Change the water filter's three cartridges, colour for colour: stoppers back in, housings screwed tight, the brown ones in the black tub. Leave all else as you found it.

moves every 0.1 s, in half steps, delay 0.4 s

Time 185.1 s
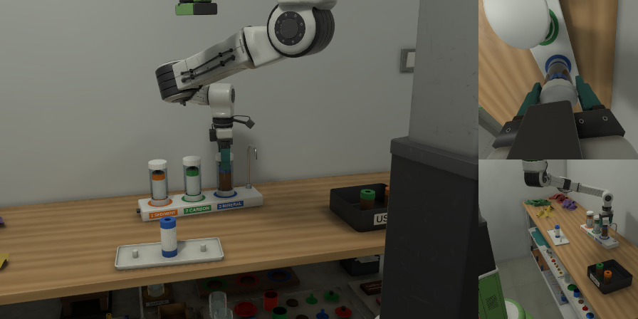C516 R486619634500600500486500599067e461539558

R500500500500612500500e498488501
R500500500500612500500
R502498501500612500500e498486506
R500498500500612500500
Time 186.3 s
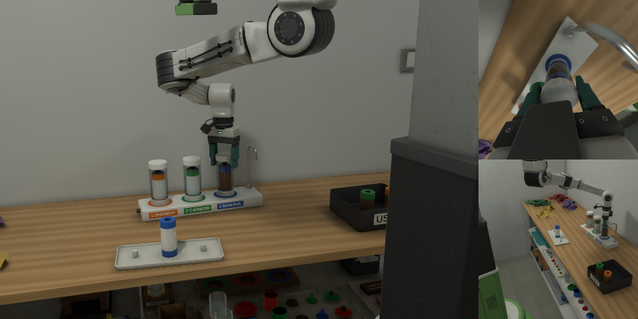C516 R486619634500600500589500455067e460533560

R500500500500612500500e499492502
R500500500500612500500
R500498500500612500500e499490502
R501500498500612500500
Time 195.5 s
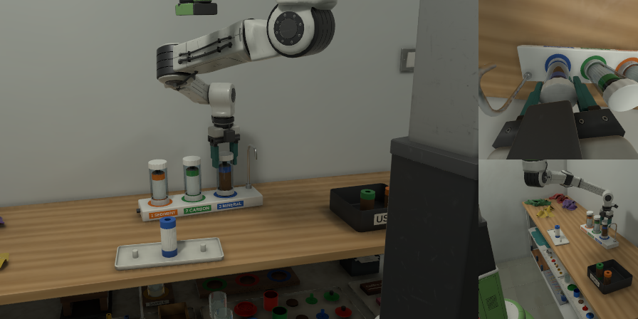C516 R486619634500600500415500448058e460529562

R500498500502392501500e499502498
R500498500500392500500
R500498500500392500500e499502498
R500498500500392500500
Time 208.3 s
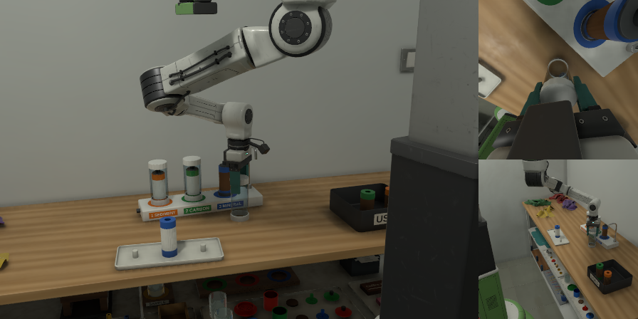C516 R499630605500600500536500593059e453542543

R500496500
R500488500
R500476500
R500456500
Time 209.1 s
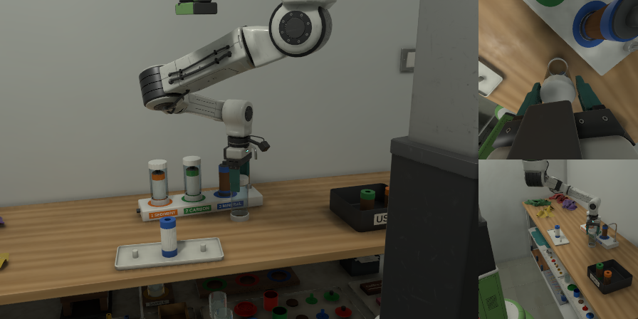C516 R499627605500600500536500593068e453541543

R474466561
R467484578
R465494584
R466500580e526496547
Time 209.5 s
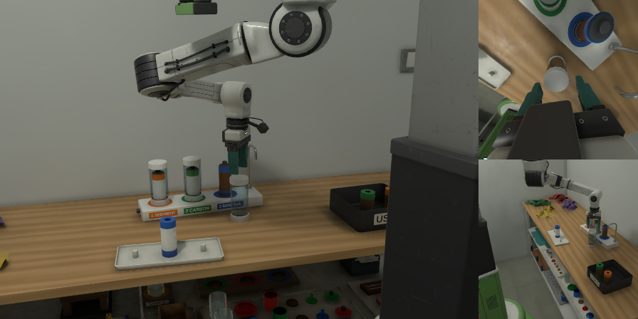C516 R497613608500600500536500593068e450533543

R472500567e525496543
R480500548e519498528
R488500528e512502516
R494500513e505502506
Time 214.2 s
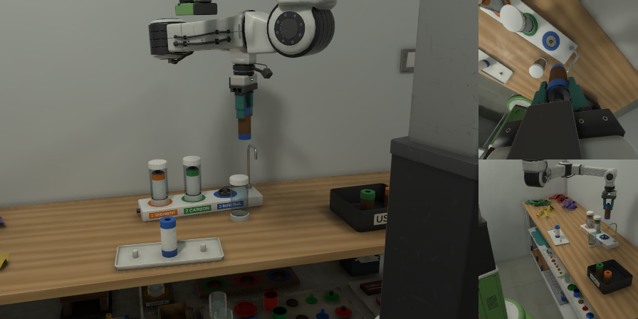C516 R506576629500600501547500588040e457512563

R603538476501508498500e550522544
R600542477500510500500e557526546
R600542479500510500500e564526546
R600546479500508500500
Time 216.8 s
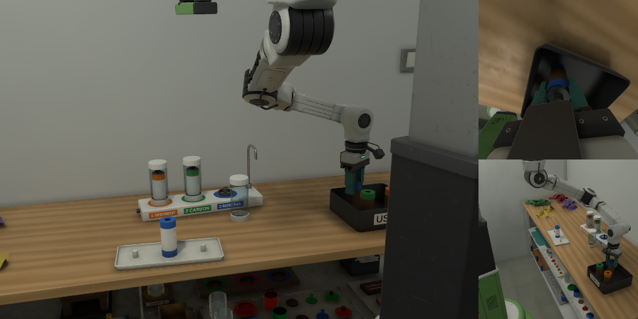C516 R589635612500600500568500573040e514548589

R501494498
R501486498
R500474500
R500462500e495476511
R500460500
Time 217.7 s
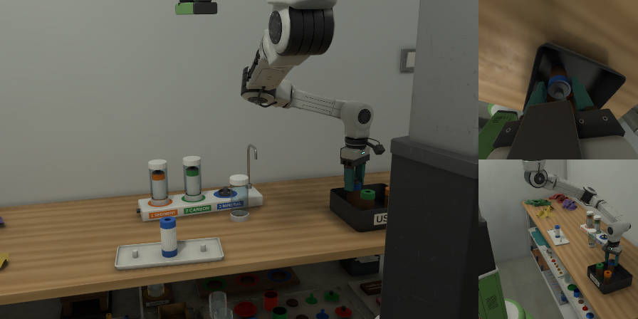C516 R589631611500600500568500573051e513545590

hold
hold
hold
R500500500500502500460
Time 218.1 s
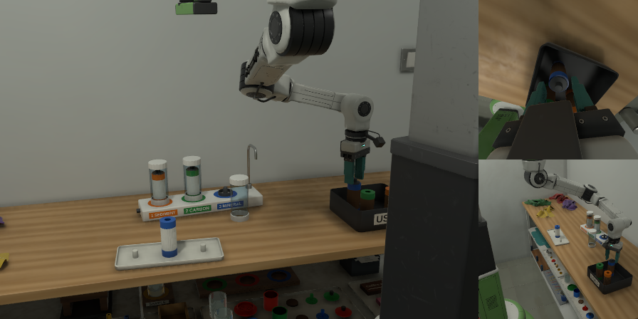C516 R589626612500600500568500573051e512543591

R500500500500502500460
R501500498500500500460
hold
R500500500500500500460
R500498500500500500460
hold
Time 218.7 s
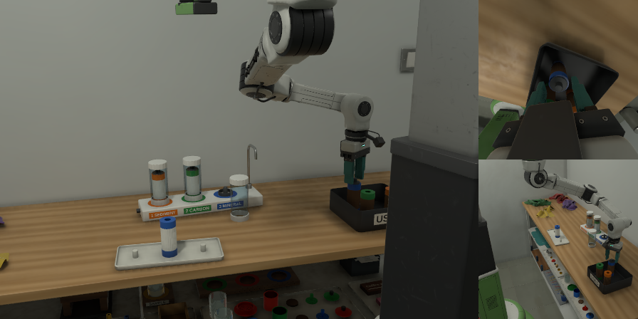C516 R588626612500600500569500573051e512543591

hold
R500500500
hold
R500494500
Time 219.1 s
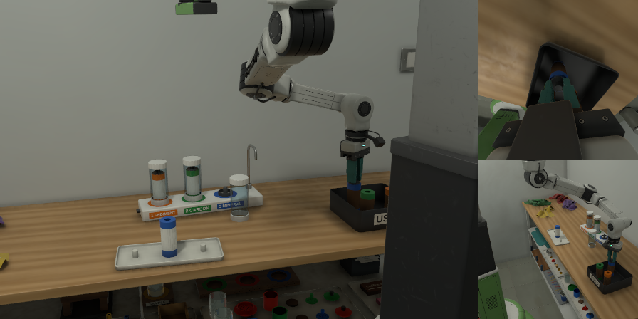C516 R589626612500600500569500573022e512543591

R500482500
R495472496
R484466491
R463468483500496500500e457480496
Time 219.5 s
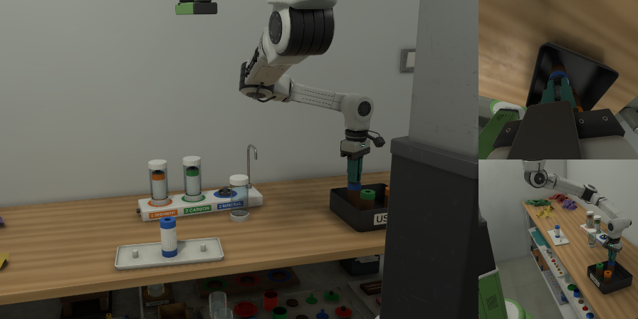C516 R589626612500600500569500573014e512543591

R436480471499494502500e435482487
R416490459499494502500e416490473
R407494454500492500500e407494462
R403494453500492500500e405490455
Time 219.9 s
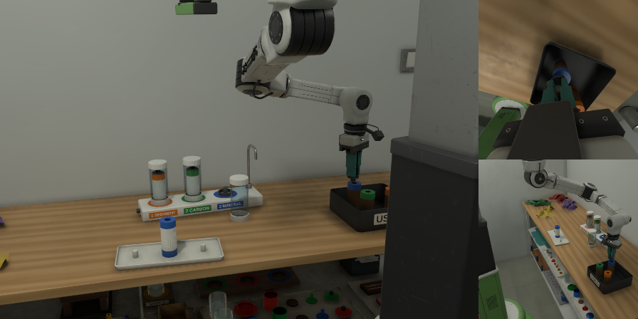C516 R586620610501600500568499573014e510540591

R401494452498492501500e406488450
R403492453498492501500e410486444
R404494451500492500500e412482439
R404494451500492500500e414480431
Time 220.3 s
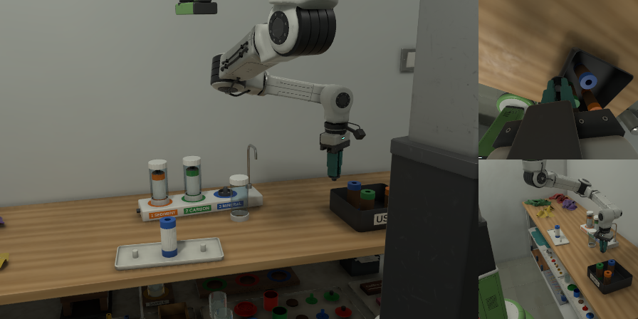C516 R568618602500600501564499577014e493538586

R401494452500492500500e418472426
R401494452499492502500
R403494453498492501500
R403492453498494499500e433466407
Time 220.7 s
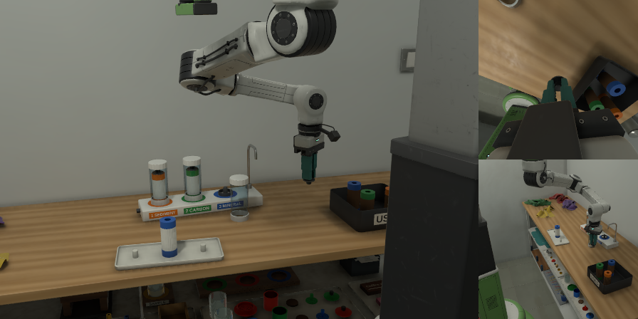C516 R547617591500600501560499580014e473535574

R401492452500494500500e437458402
R403494453500492500500e446456401
R403494453500492500500e456460395
R404492451500492500500e461480372
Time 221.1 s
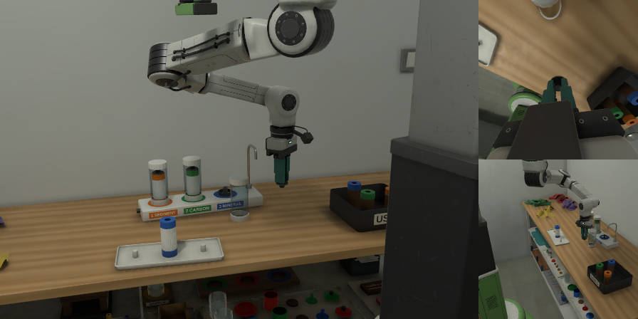C516 R527615581500600500555500584014e456529556

R404492451500492500500e471500356
R403494453499492502500e486516350
R403494453499492502500e497512353
R401494452500492500500e512512362
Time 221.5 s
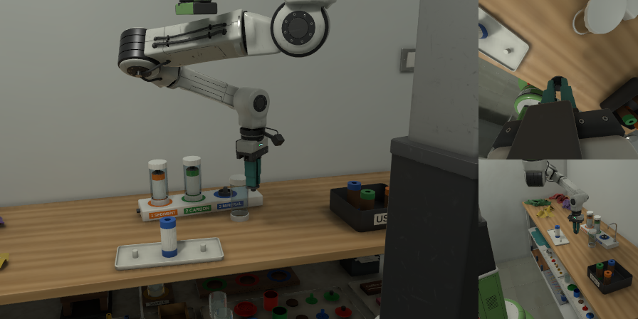C516 R506614571500600500551500586014e444520534

R401494452500492500500e520512368
R401494452499492502500e525508386
R403494453499492502500
R409494456500492500500
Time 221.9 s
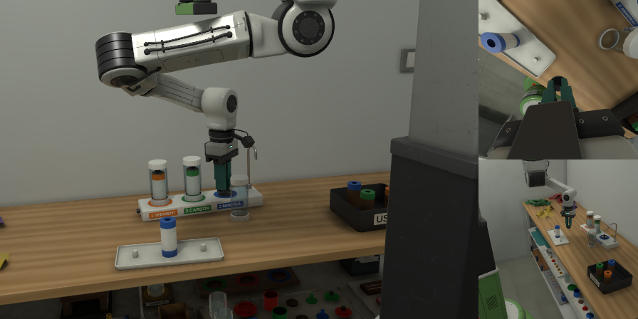C516 R485613561500600500545500589014e440521503

R416494459500492500500
R433494466
R456496479500496500500
R476498489
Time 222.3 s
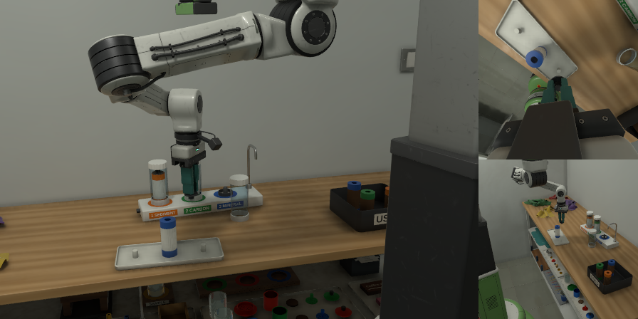C516 R464611551500600500540500592014e444522478

hold
hold
hold
hold
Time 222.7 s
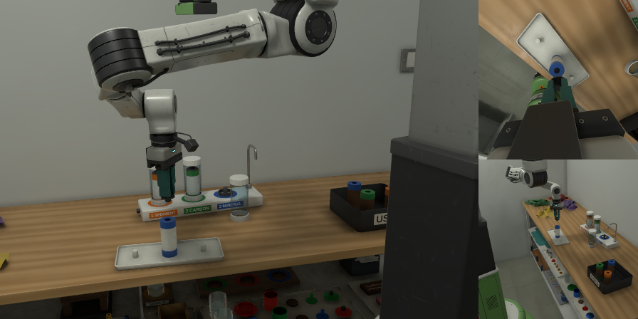C516 R452611544500600500536500593014e448518469

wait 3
R500510500
R500522500
R502540501e499522510
R502552501e499526510
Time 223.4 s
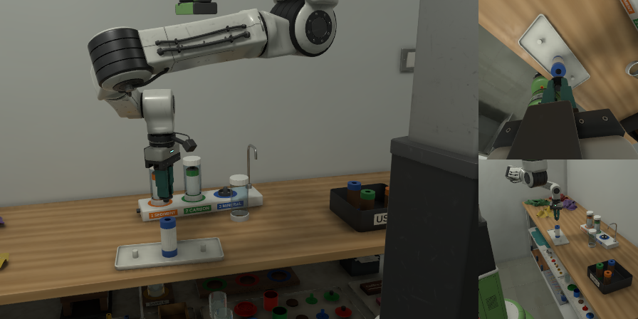C516 R451610544500600500536500593014e448518469

R500548500
R502536501
R502524501
R500518500
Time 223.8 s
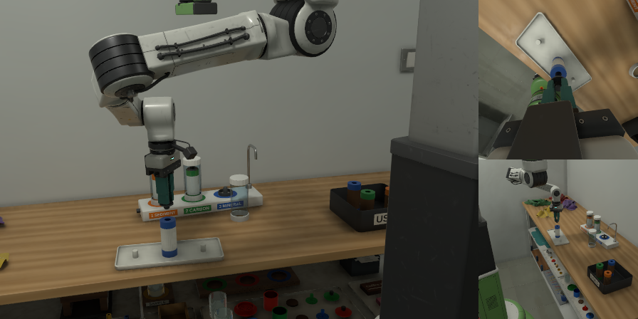C516 R451615544500600500536500593014e448521470

R500514500
R500512500
hold
hold
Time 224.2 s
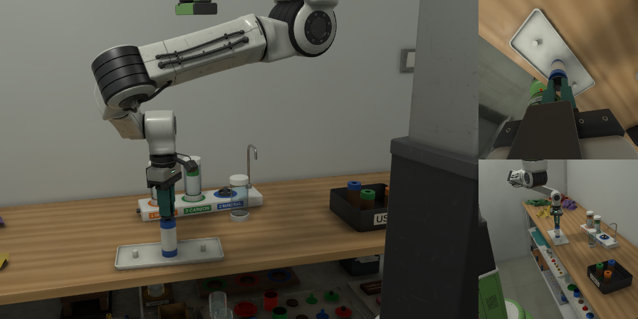C516 R451624544500600500536500593014e448526471

R500502500500500500540
hold
hold
hold
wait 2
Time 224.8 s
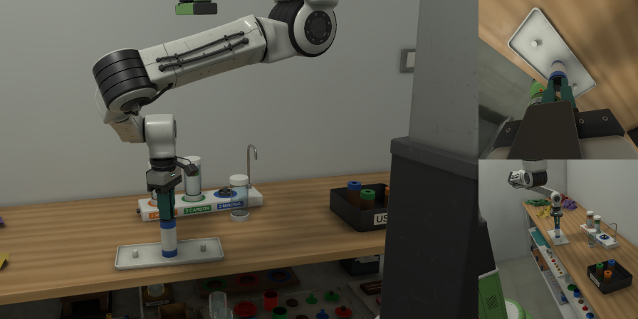C516 R451626544500600500536500593014e448528472

hold
hold
hold
R502506499
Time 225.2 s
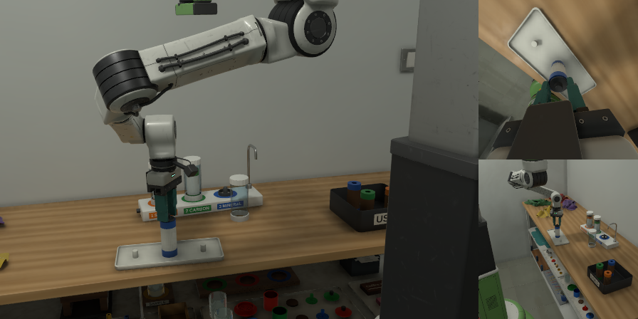C516 R451626544500600500536500593039e448528472

R502516499
R502530499
R500538500
R500532500
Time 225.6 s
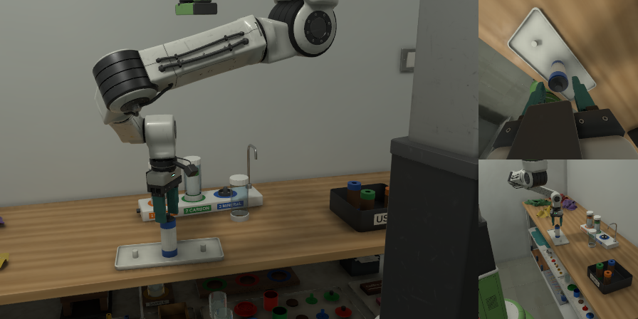C516 R451626544500600500536500593054e448528472

R500522500
R500510500
hold
R500500500
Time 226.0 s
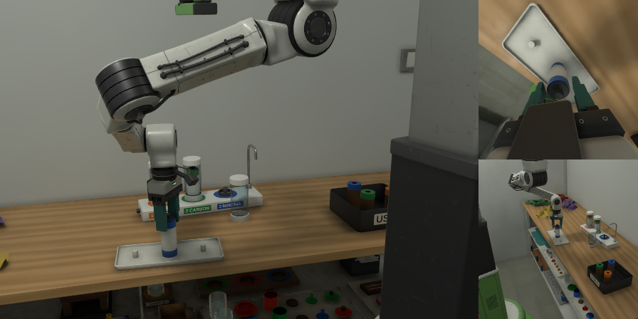C516 R451633544500600500536500593054e449532472

hold
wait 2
R500498500500500500460
R500498500500500500460
R500500500500500500460
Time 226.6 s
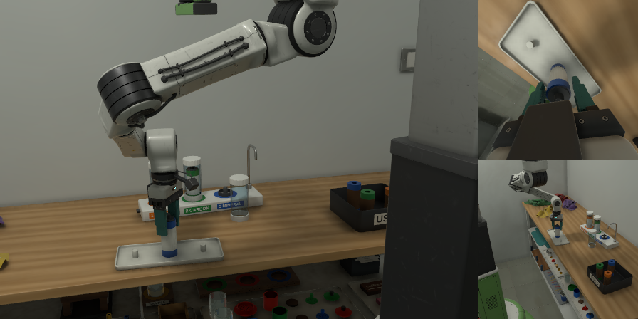C516 R451635544500600500536500593054e450534473

hold
R502500501500500500460
R502498501500500500490
R500498500500500500490
R500500500500500500490
R500494500
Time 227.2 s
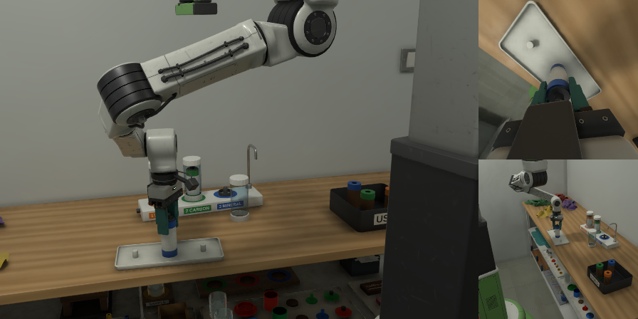C516 R451635544500600500536500593042e450534473

R500482500e494482498
R500462500
R503444505
R510438522
R519446549
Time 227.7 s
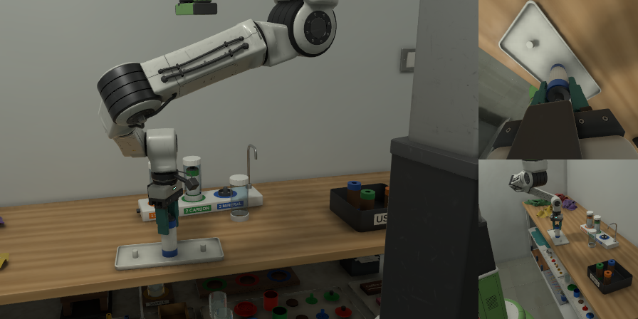C516 R451635544500600500536500593041e449534473

R530460574
R536470592e475502586
R540474599e478506598
R539474601e483506601
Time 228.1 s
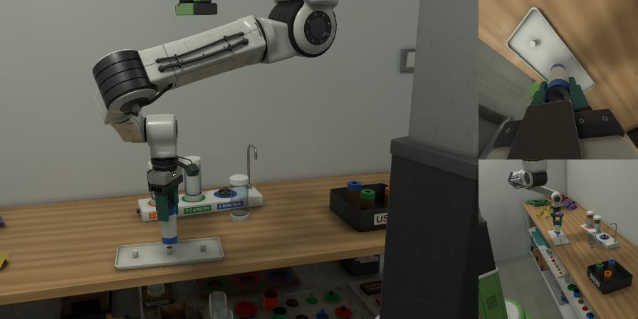C516 R452626545500600500536500593041e448528473

R540474599e489506601
R540474599e495506601
R541474602e501506602
R539474601e505502602
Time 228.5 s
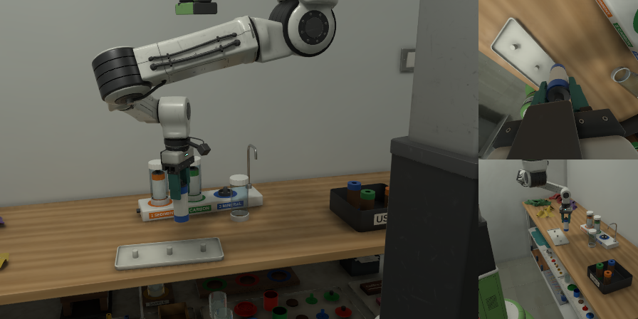C516 R459617564500600500536500593041e443527490

R540474599e512498601
R540474599e518496601
R540476599e524496601
R539480601e531498601
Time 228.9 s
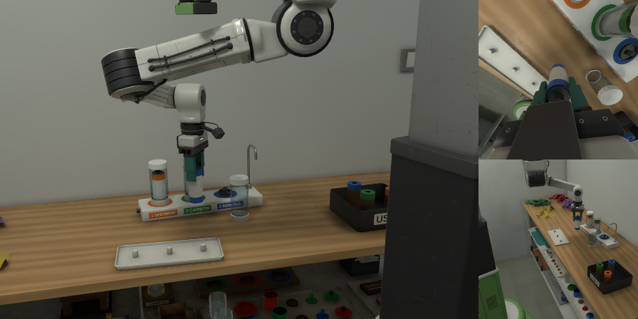C516 R468612586500600500536500593041e441529511

R541488602e538502599
R540500599e545506595
R535520585
R524540566
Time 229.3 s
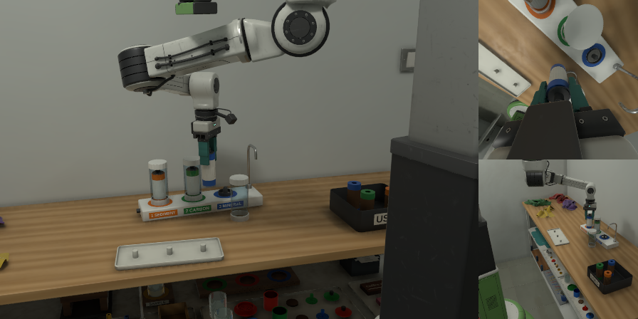C516 R475607605500600500536500593041e445528533

R513548539
R505540518
R501524504
hold
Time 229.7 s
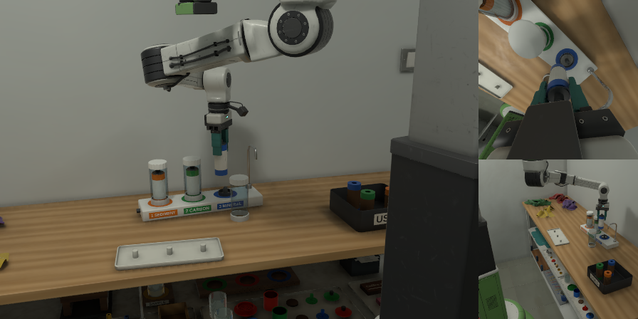C516 R484607628501600499536500593041e454530554

hold
hold
hold
hold
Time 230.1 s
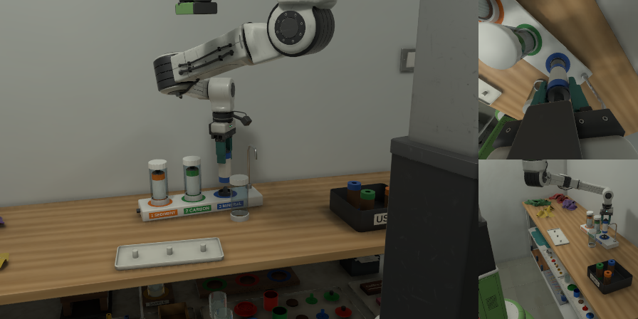C516 R486615634500600500536500593041e459535559

hold
R500508500
R500518500
R502528501
R500530500e507510504
R501530498
R500526500
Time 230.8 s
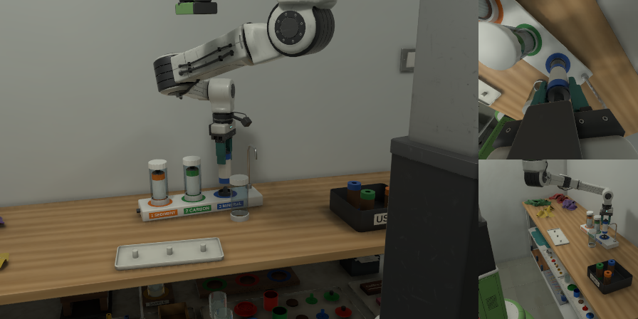C516 R486616634500600500536500593041e459535558

R500524500
R500518500
R501510498
hold
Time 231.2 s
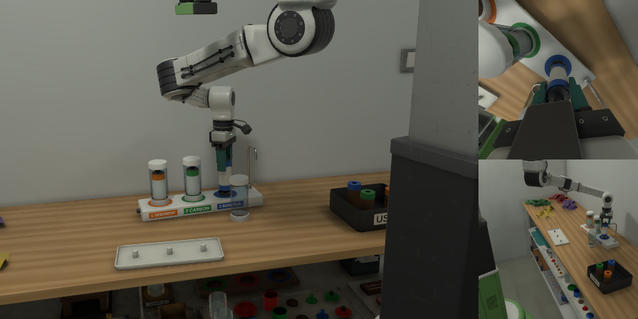C516 R486622634500600500536500593041e461538559

hold
R500502500500500500531
hold
hold
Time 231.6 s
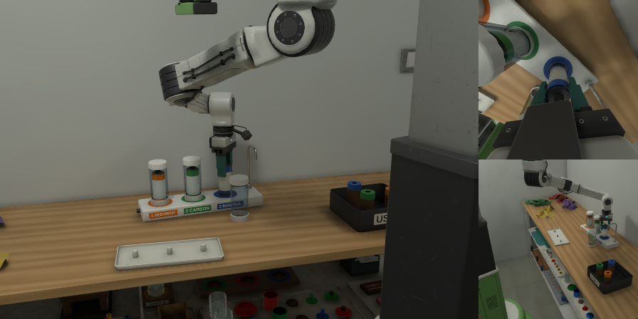C516 R486626634500600500536500593041e462540559

hold
hold
hold
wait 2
R500496500
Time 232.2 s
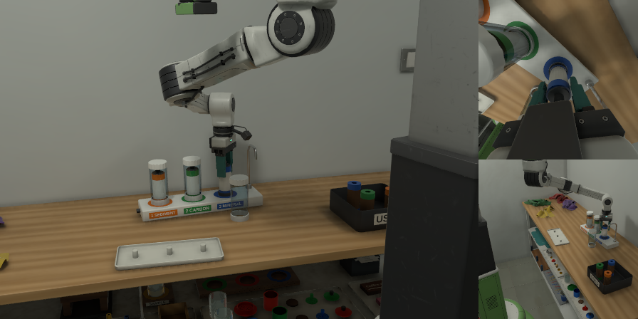C516 R486627633500600500536500593051e462540559

R500488500
R500476500
R500456500
R502440499
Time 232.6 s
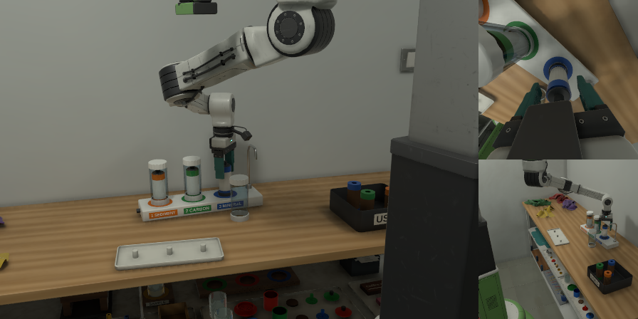C516 R486627634500600500536500593072e462540559

R504440493e482464497
R507452483
R515472465
R525490445
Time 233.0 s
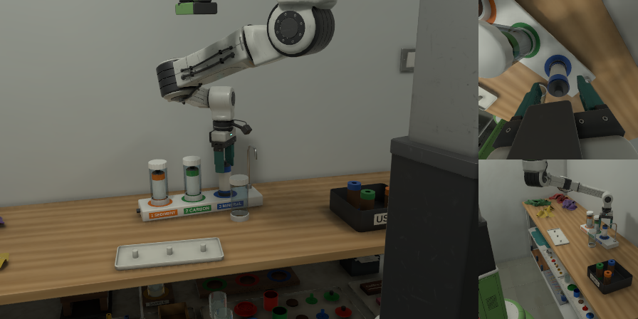C516 R486620634500600500536500593072e461538559

R533502424e472498454
R536506415
R534506418
R532504428
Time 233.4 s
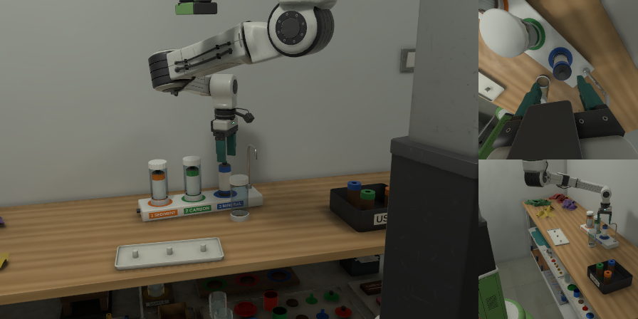C516 R489612628500600500536500593072e457532556

R523502450
R513502470
R506502485
hold
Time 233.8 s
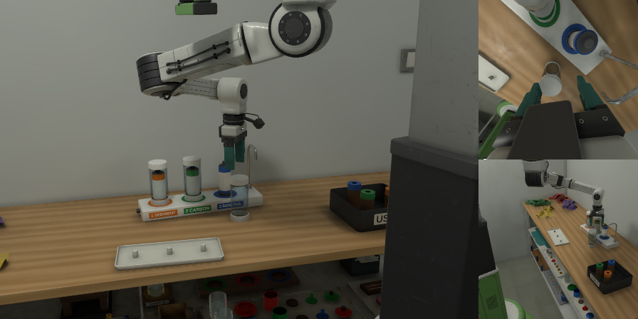C516 R496613611500600501536499593072e451533546

hold
hold
hold
R500508500
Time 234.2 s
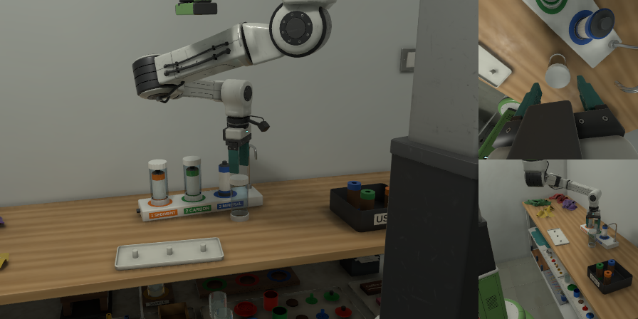C516 R498613605500600500536500593072e450534541

R500518500e503504503
R499536498e505510504
R499550498e510526501
R500558500e513534500
R500556500e514530502
R500542500
